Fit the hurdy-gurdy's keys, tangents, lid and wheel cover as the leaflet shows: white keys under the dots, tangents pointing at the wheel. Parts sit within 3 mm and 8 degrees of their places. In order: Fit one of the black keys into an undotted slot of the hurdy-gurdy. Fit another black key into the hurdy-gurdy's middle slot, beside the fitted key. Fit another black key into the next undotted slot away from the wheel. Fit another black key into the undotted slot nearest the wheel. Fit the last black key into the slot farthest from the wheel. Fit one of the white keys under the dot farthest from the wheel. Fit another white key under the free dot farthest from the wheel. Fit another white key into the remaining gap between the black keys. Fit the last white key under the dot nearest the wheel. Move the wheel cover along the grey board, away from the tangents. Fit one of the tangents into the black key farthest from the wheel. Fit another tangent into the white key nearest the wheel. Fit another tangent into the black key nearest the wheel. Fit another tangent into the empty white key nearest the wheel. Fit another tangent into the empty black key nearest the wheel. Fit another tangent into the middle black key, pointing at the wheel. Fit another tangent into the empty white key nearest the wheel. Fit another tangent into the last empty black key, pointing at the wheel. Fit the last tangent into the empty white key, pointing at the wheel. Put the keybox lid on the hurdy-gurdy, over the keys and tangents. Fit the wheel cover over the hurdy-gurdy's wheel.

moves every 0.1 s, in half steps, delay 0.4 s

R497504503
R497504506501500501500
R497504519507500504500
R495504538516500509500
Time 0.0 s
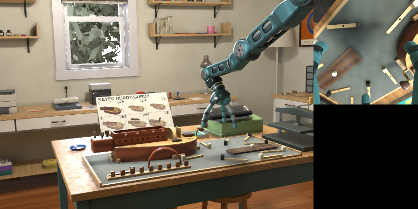C508 R572586667500600500438500578148t500416653i573542653m427542653e593504629

R494500560525500514500
R495494571531500517500
R497486575533500517500
R500482568533500514500
R501482552527500511500
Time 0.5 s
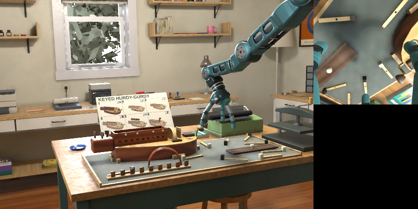C508 R571586671497600506438493578148t500416653i573542653m427542653e594506629

R500488533517500508500
R501496514
hold
hold
R499502501
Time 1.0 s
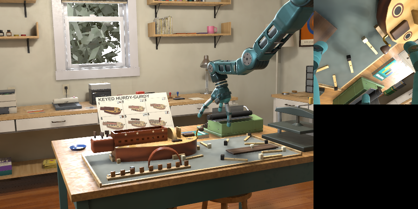C508 R570582690483592534441462571148t500416653i573542653m427542653e601513625

R499502501501500501500t500502500i499499500m501499500
R501500496510500504500t500507500i494497500m506497500
R505500488517498505500t500512500i490494500m510494500
R509496481518484498500t500511500i490494500m510494500
R513490477513468485500t500508500i491495500m509495500
R513488474511452473500t500505500i491495500m509495500
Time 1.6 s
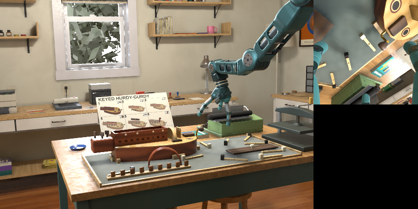C508 R570581691481591537441459570148t500417653i572541653m428541653e601514625

R511488473511438464500t500504500i491495500m509495500
R511488473509434460500t500506500i491495500m509495500
R512488475508432459500t500507500i491495500m509495500
R512490475507430460500t500508500i490494500m510494500
R512490475504432460500t500508500i490494500m510494500
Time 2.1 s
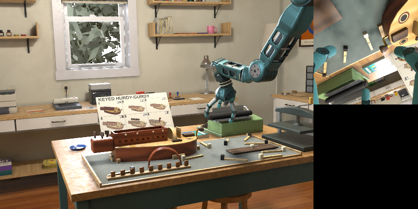C508 R573578685480588543420460544115t500432653i556532653m444532653e605525613

R510490477502432462500t500508500i490494500m510494500
R509490478500430462500t500508500i490494500m510494500
R512492478498428463500t500508500i489494500m511494500
R510490477497428465500t500511500i489494500m511494500
R512490475498428466500t500512500i489493500m511493500
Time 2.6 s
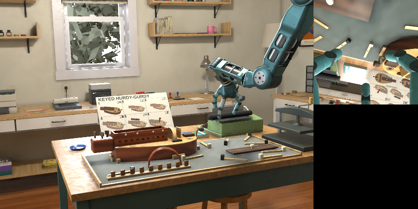C508 R577574678487592538402494483085t500444653i542524653m458524653e606531603

R512490475497426468500t500512500i489494500m511494500
R514490472497428470500t500513499i494497499m506497499
R516486471497430473500t500513499i496498499m504498499
R514488472496444478500t500505500i496498499m504498499
R513490477498460485500t500509496i485491493m515491493
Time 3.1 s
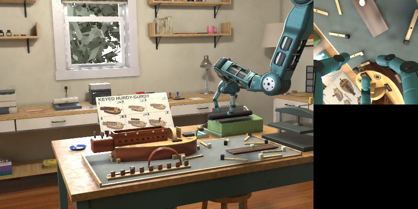C508 R580571672496595530437521425049t500460653i525515653m475515653e611536593

R510492480495478490500t500503500i500500501m500500501
R508494483491492495500t500504499i497498499m503498499
R505498488t500512496i489494494m511494494
R501500496t500500501i505503501m495503501
Rt500497503
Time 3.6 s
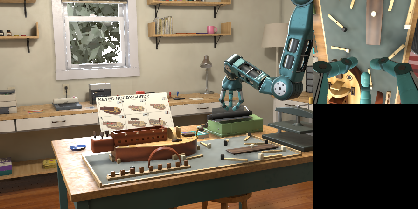C508 R584567665501596527487526405019t500476650i513507649m487507649e619540584

Rm490506505
hold
Ri501501501
R500504500
R500506503
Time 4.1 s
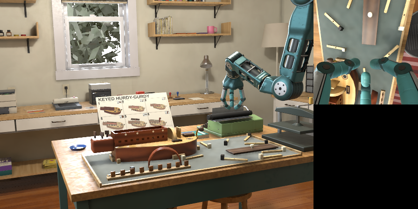C508 R585566663502597523488523403021t500479651i516509651m484509651e619540584

hold
hold
hold
B500500497
B500500484
B500500466
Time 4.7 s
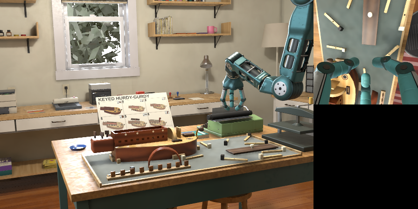C508 R585567663502597523488523403029t500477653i520511652m480511653e619540584

R503502500 B500500452
B500500447
B500500452
B500500467
B501500486
R496502500 B509500498
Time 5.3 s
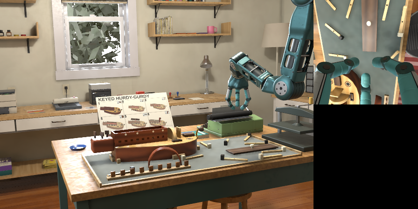C508 R594566668504597523480523405029t500477653i520511652m480511653e622540586

B523500502
B538500501
B549500501
B556500500
B558500500
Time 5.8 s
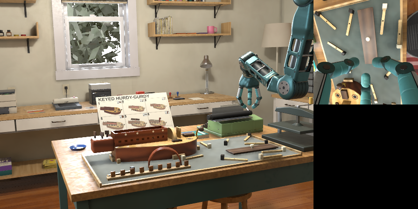C508 R606566673506597522470523407029t500477653i520511652m480511653e625540589

B555500500
B547500500
B535500500
B520500500
hold
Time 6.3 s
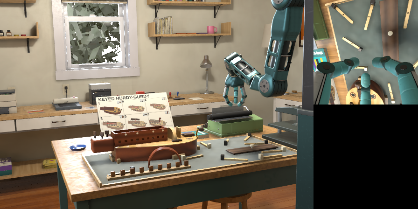C508 R593567698506597522471523407029t500477653i520511652m480511653e613540612

hold
hold
hold
hold
hold
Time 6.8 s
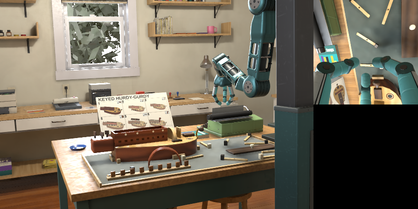C508 R585568712507597521471523407029t500477653i520511652m480511653e608541622

hold
hold
hold
hold
hold
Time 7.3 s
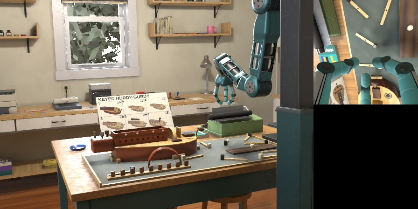C508 R585567711507597522471523407029t500477653i520511652m480511653e607540623

R498516503e485506528
R501528498e485520528
R504538493e486532527
R504546493e487536525
R502552497e487538525
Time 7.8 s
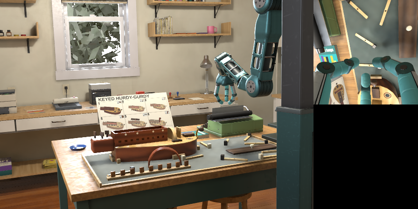C508 R586566710507597522471523407029t500477653i520511652m480511653e607540623

R500552500e487538525
R498546499e486536527
R499542497e486536527
R502542497e486536527
R503544495e487536525
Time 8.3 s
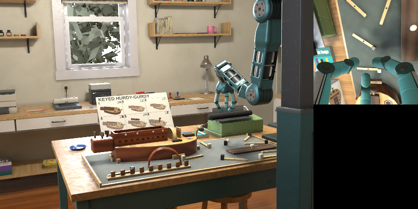C508 R586577710506597522471523407029t500477653i520511652m480511653e607550623

R502540497e486534527
R501538498e486534527
R501540498e486534527
R501534498e485534528
R502522497e484528530
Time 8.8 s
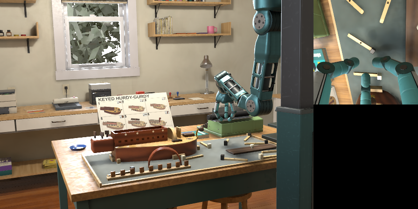C508 R586589710507597522471523407029t500477653i520511652m480511653e607562623

hold
hold
R499502497
hold
hold
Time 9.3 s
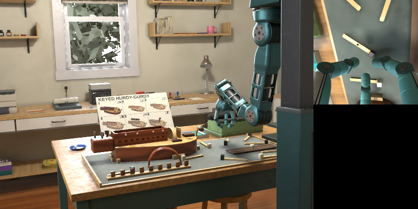C508 R586598710507597522471523407029t500477653i520511652m480511653e607572623

R501526494
R501548494
R501554494498498499500
R500546496
R500528496
